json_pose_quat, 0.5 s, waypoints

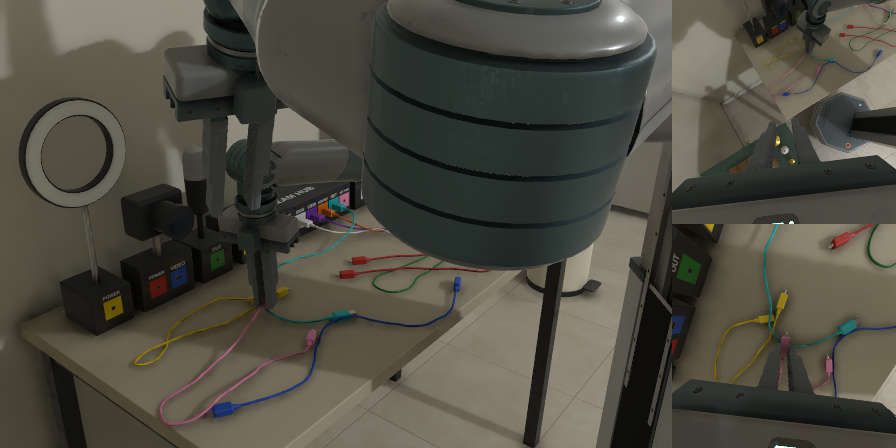R 530 -204 807, -3 -7 -100, -92 38 0, 13. L 507 195 1161, 16 -30 -94, -89 -46 0, 28. Base. Camera 397 848 1425, 1 -91 -41, -100 -1 0
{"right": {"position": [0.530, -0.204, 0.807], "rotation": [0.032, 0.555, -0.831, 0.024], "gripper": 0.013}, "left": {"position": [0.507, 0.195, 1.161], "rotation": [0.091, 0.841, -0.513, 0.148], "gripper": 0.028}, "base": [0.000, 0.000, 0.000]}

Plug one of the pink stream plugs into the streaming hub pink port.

{"right": {"position": [0.485, -0.307, 0.852], "rotation": [0.030, 0.691, -0.722, 0.029], "gripper": 0.000}, "left": {"position": [0.506, 0.194, 1.161]}}
